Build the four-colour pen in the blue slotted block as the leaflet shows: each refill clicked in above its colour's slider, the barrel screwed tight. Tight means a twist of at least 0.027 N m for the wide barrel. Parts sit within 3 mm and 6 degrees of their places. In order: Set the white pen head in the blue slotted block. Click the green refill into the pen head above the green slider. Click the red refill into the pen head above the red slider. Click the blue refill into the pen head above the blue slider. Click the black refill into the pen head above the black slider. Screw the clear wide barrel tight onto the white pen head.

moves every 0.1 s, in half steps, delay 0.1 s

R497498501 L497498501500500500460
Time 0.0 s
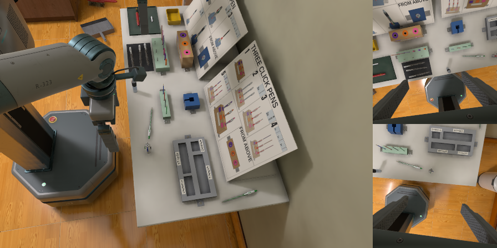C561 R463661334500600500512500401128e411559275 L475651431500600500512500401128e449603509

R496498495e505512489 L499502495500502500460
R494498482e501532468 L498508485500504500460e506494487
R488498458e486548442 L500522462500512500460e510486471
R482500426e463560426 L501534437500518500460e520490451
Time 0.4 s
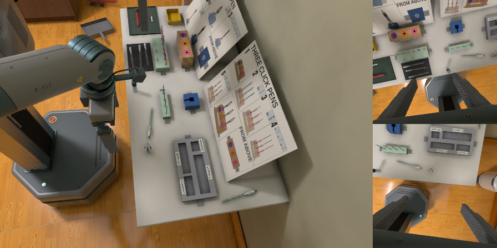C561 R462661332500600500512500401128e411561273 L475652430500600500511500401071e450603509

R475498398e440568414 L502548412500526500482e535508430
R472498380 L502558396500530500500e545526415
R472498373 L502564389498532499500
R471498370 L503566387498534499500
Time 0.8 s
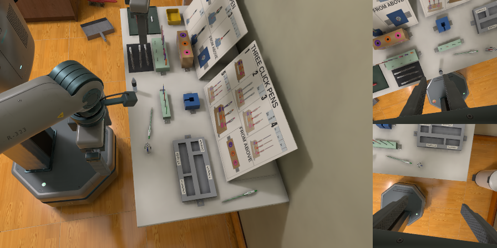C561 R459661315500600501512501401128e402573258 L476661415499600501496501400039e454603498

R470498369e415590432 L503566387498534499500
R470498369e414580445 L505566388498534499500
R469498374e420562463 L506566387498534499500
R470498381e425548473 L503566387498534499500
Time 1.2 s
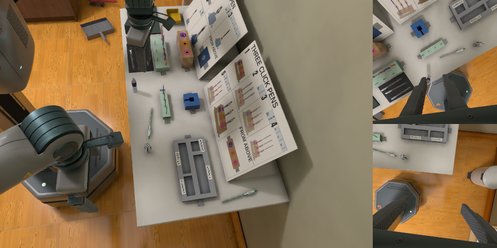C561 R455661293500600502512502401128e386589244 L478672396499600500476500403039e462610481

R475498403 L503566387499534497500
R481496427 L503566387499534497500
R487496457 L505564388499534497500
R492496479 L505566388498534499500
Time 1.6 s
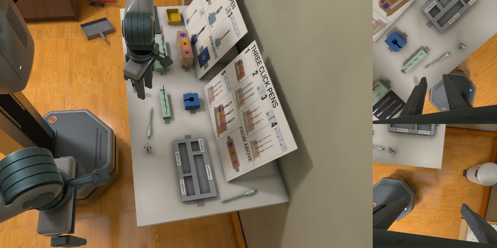C561 R451661278500600501512501401128e375596241 L479684376500600501457500410039e465617462

L505566388498534499500
L503568387498532499500
L505570395498530499500e483558389
L503572406498528499500e480560399
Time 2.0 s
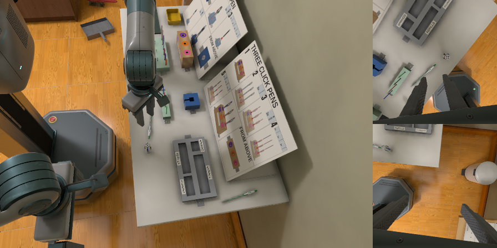C561 R451661276500600500512500401128e373596241 L480695357499600501440500420039e465625443

L503562427498522496500e482552419
L501546449498516496500
L501526472
L499510490498504499500
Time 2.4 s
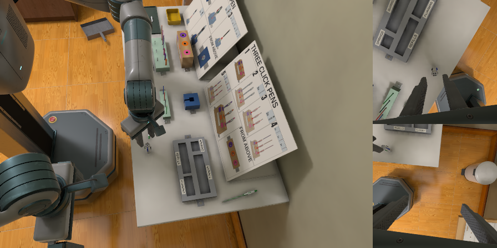C561 R451661275500600500512500401128e373596241 L480706344500600501431500428039e462634428

L499502497
hold
hold
hold
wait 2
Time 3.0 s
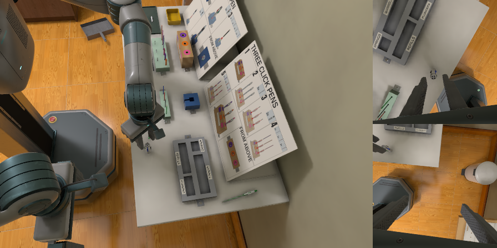C561 R451661276500600500512500401128e373596241 L481707343500600500430500429039e461635426

R496496502 L497496505
R495496504
hold
L496496502
hold
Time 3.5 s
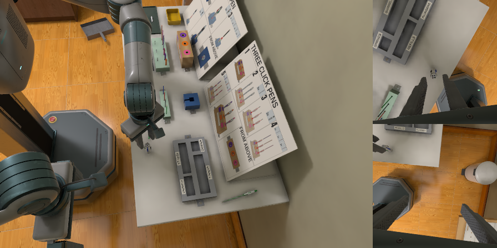C561 R450661276500600500512500401128e373596241 L480706344500600500430500429039e462635427

hold
L499510502
L501524503
L500542504500498500500
L500552504
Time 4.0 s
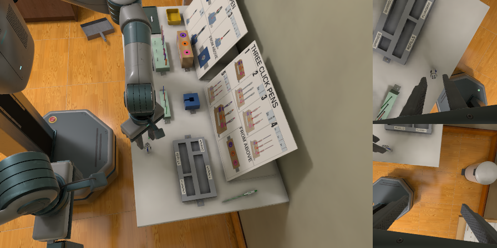C561 R450661276500600500512500401128e373596241 L481708344500600500430500429039e461636427

L500552504
L500544504500498500500
L499526502
hold
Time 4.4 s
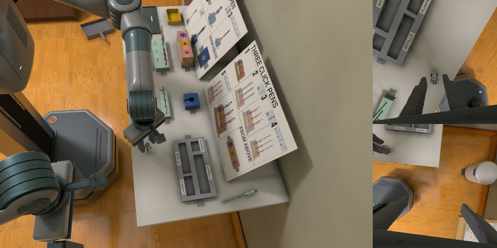C561 R450661276500600500512500401128e373596241 L481716344500600500431500428039e461641427

hold
hold
L499498502499500497476
hold
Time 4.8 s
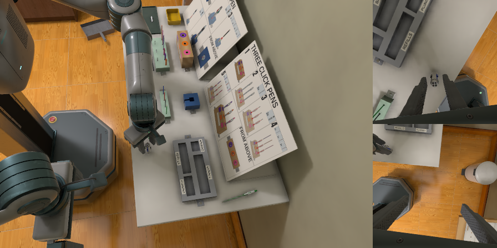C561 R450661276500600500512500401128e373596241 L481718344500600500431500428039e461642427

hold
L496498502500500500500
L496490502
L497478501500500500493
L499452502500500500504
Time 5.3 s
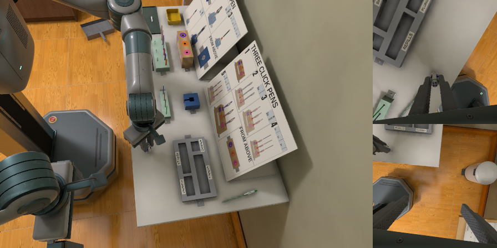C561 R450661276500600500512500401128e373596241 L481718344500600500431500428019e461642427

L499422502
L504394509500496500500
L511376521500490500500
L524378541500480500500
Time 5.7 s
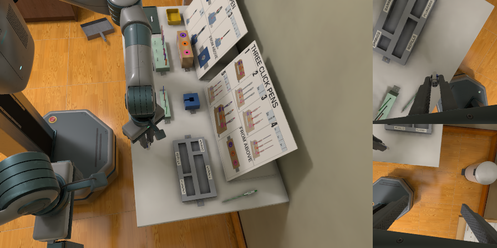C561 R450661276500600500512500401128e373596241 L481707344501600500431500427019e462635427

L541392563500472500500
L555422583499462502500
L564456595499456502500
L568480600500452500500
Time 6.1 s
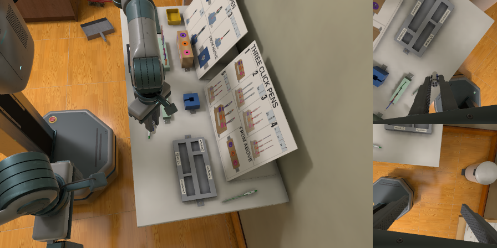C561 R450661276500600500512500401128e373596241 L487689353501600500443500418019e463624435

L570494601502452501500
R497496501 L570496601503452499500
L570498604500450500500
L570498604501450498500
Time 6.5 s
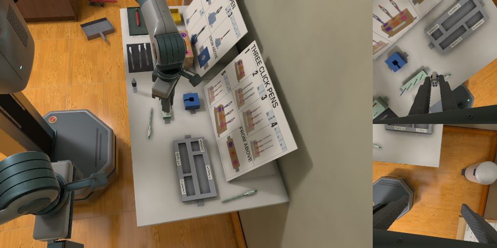C561 R451661276500600500512500401128e373596241 L499687370500600500468500405019e465623448

L572500605500450500500
L568514600500452500500
L564540595501454498500
L556568581501462498500
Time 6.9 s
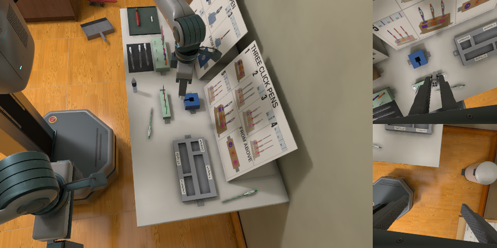C561 R450660276500600500512500401128e373596241 L512687387500600500496500400019e466624459

L544588567501470498500
L530586544501480498500
L513570524
L504544509
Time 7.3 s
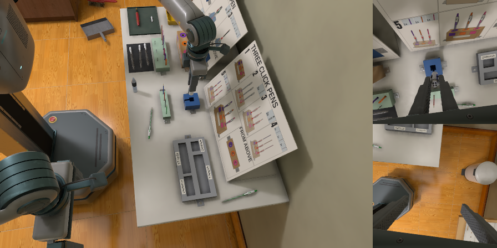C561 R451660276500600500512500401128e373596241 L520700399500600500516500401019e466631465

L498520503
hold
hold
hold
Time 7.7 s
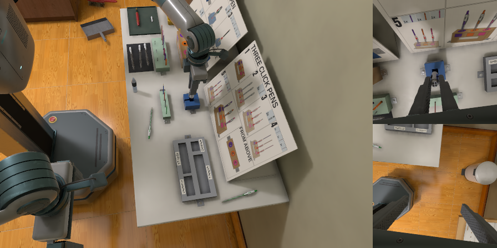C561 R450660276500600500512500401128e373596241 L521706400500600501517501402019e467634466

L500508500497500501500
L502516501
L502522501
L502522501
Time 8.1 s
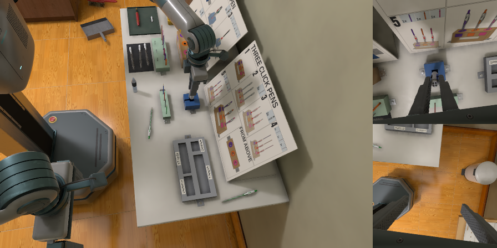C561 R450660276500600500512500401128e373596241 L521708400500600500517500402019e466635466

L500522500
L497524501
L497526501
L497528501
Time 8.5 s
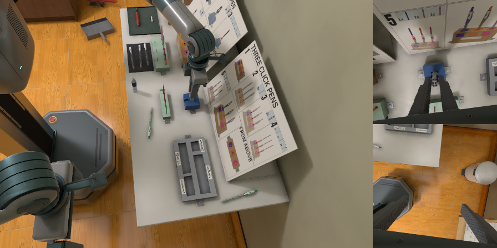C561 R450660276500600500512500401128e373596241 L521712399500600500517500402019e466638465

L497524501
L497520501
L496512502
hold
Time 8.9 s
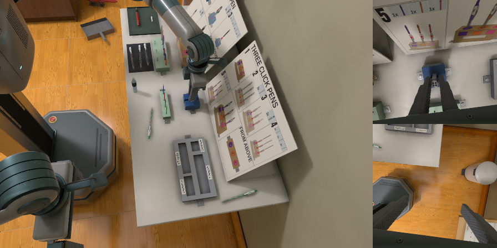C561 R451660276500600500512500401128e373596241 L521717399500600500517500402019e466641465

hold
L498500503499500502519
hold
L499500502
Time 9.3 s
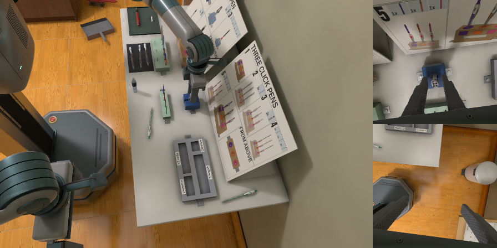C561 R450660276500600500512500401128e373596241 L521717400500600500517500402038e466641465

hold
L497496501
L497484501
L496468500
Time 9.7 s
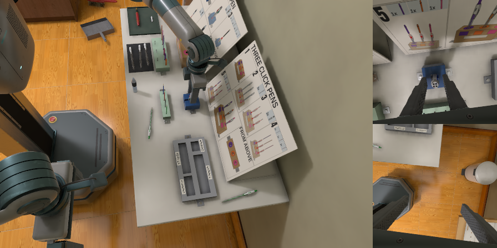C561 R450660276500600500512500401128e373596241 L521717399499600499517500402038e466641465

L489444495501496498500
L474428489501490498476
L443438470500478500500
L414462452500464500500
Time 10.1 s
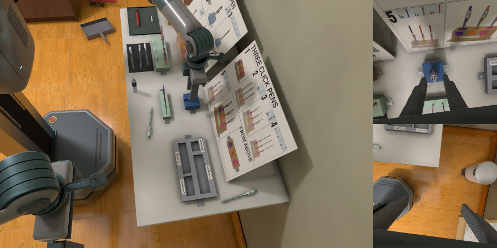C561 R451660276500600500512500401128e373596241 L519709398500600500521500402038e466637465

L398482440500458500500
L398488440499458502500
L417490452499466502500
L440490468499476502500
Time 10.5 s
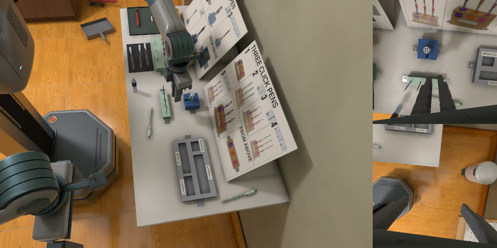C561 R450660276500600500512500401128e373596241 L504705388501600500542500409014e466633466

L467494485499486502500
L484496495
hold
hold
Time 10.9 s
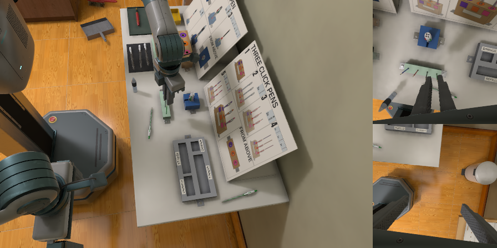C561 R450660276500600500512500401128e373596241 L498704385500600500550500413014e467633465

L497498501
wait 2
L501504498
L505510496
L505522496
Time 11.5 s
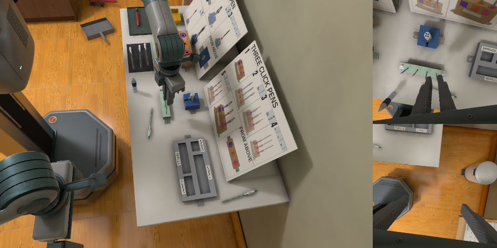C561 R450660276500600500512500401128e373596241 L498705385500600499550500413014e467633465

L502528497
L500530500
L499524502
L498514503
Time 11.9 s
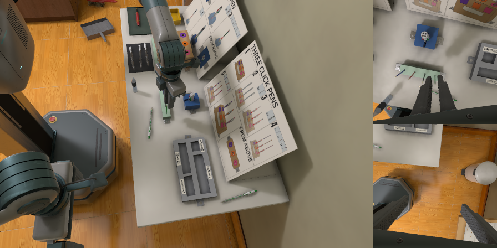C561 R451660276500600500512500401128e373596241 L499710384500600500550500413014e467636463

hold
L497500501
hold
L497498501501500498486
hold
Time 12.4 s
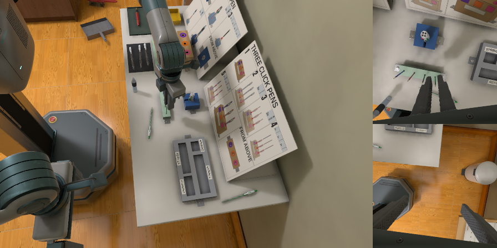C561 R450660276500600500512500401128e373596241 L499711384500600500550500413014e467637463

hold
hold
L499494502
L499484502
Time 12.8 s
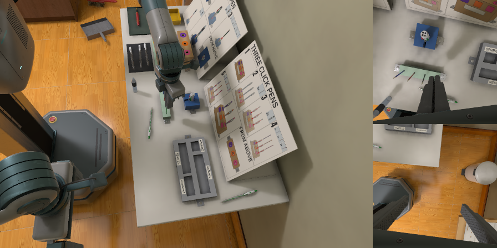C561 R450660276500600500512500401128e373596241 L499711384500600500550500413002e467637463

L499472502
L499458502
L504448509500498500500
L514438523500492500500
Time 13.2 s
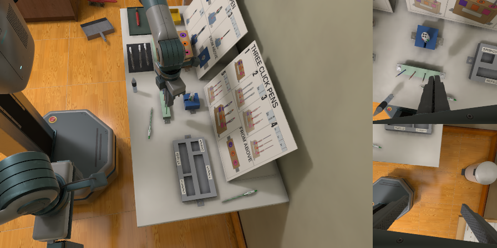C561 R450660276500600500512500401128e373596241 L499706384501600500550500413002e467635463

L536436545500482500500
L559438569500472500500
L576446584500464500500
L585452587500460500500
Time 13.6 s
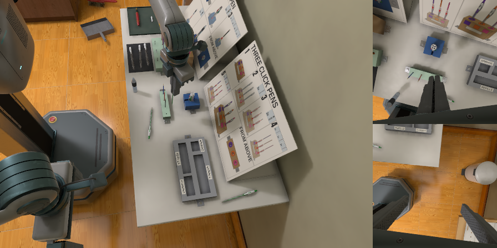C561 R450660276500600500512500401128e373596241 L506696392500600500559500419002e466629467

L577464573500464500500
L563478550501470498500
L543490526501480498500
hold
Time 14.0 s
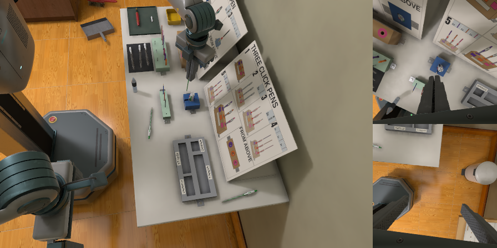C561 R451660276500600500512500401128e373596241 L519691403500600500574500433002e466626470

L507498504
hold
hold
L503500495
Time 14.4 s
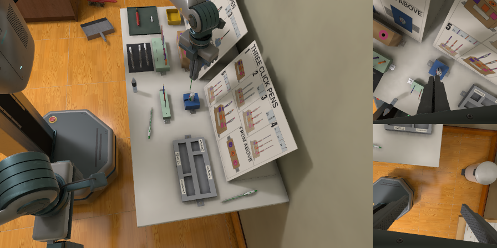C561 R450660276500600500512500401128e373596241 L521691404500600500576500435002e466626469

L508502486
L509504482
L507506485
L504508493499500497500
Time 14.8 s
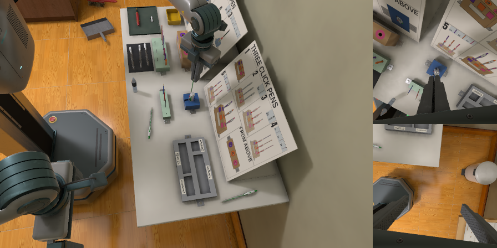C561 R451660276500600500512500401128e373596241 L522692401500600500576500435002e466626466

L501510498
L499518502
L497524501
L497530501
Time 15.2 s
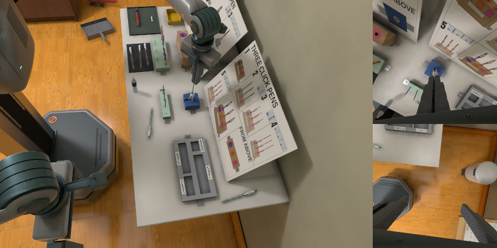C561 R450660276500600500512500401128e373596241 L523694401501600500576499435002e466627465

L497530501
L496524502
L498516503
L498512503
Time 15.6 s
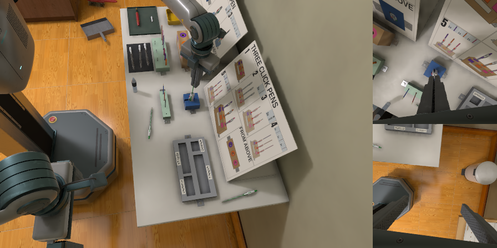C561 R450660276500600500512500401128e373596241 L523698401501600500576499435002e466630466

hold
hold
L498506503
L498500503
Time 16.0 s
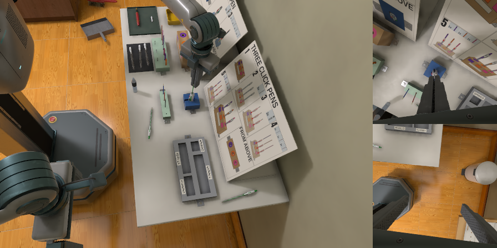C561 R450660276500600500512500401128e373596241 L523698401501600500576499435002e466630466

L498494503
L498490503
hold
L497490501
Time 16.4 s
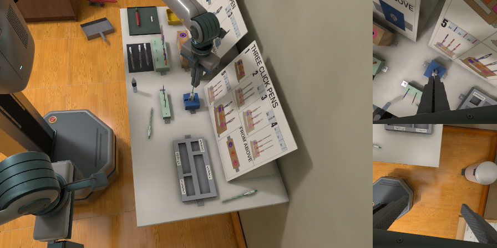C561 R451661276500600500512500401128e373596241 L523698401501600500576499435002e466630466

hold
hold
hold
L496504502
L496508502
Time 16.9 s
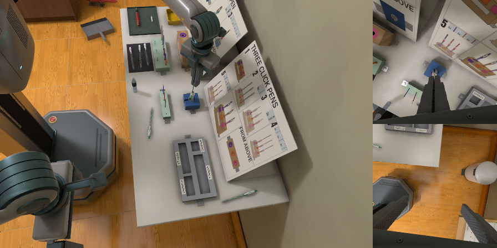C561 R450660276500600500512500401128e373596241 L523697401501600500576499435002e466629465

hold
L499504502500500500512
hold
hold
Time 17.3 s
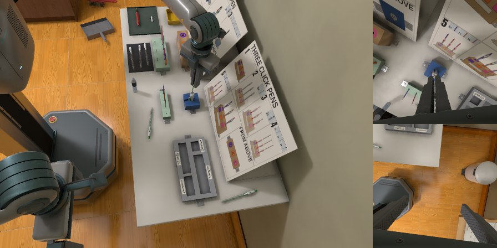C561 R450660276500600500512500401128e373596241 L523698401501600500576499435014e466630466

hold
L496496502
L496484502
L492472502
L470460503500502500500
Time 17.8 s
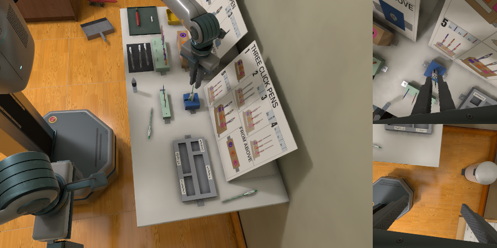C561 R450660276500600500512500401128e373596241 L523698401501600500576500435014e466630465

L442462502499506502500
L410486501499508502500
L391518502499510502500
L391548502500510500500
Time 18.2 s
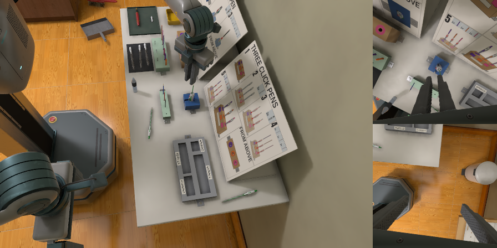C561 R450660276500600500512500401128e373596241 L515693401501600500575500433014e466626471

L402562503499508502500
L425556501499506502500
L448540501
L471522501
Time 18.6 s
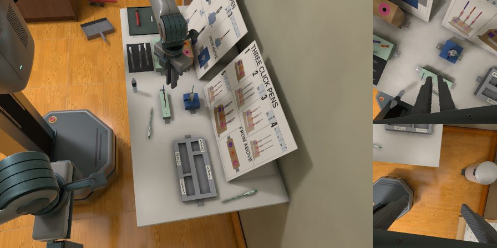C561 R450660276500600500512500401128e373596241 L499701401501600500571499430014e465631479

hold
hold
hold
hold
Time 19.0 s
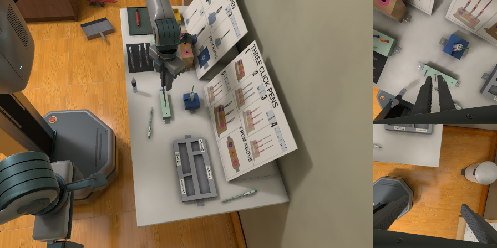C561 R450660276500600500512500401128e373596241 L496704401500600500571500429014e465633480

L497504501500502500500
L497512501
L497524501
L497528501500500500500
L496528502
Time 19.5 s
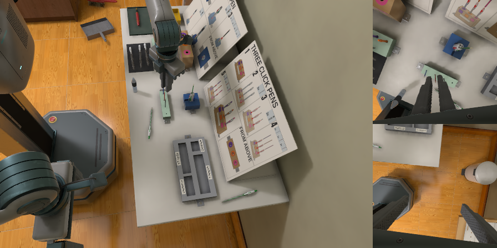C561 R450660276500600500512500401128e373596241 L496706401500600500570500429014e465634480

L498524503
hold
L499506502
hold
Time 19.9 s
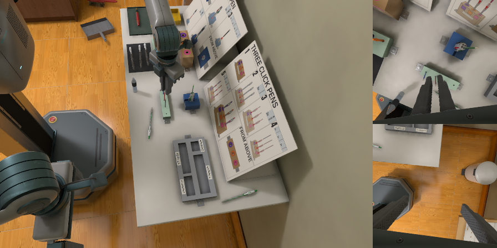C561 R450660276500600500512500401128e373596241 L496711401500600500570500429014e465637480

L497498501500500500486
hold
hold
L499498502
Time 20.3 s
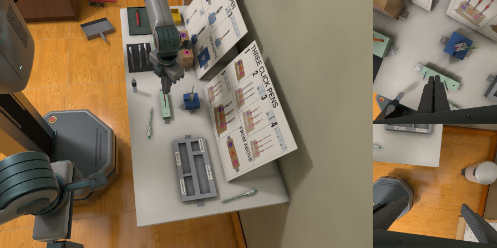C561 R450660276500600500512500401128e373596241 L496711401500600500570500429002e465637480

hold
L499490502
L497480501
L497464501
L499454502
L509444505500494500500
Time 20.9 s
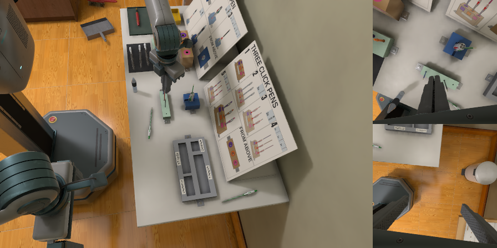C561 R451660276500600500512500401128e373596241 L496708400500600500570500429002e465635480

L521442508500486500500
L542442512499474502500
L560448513499466502500
L572454516499458502500
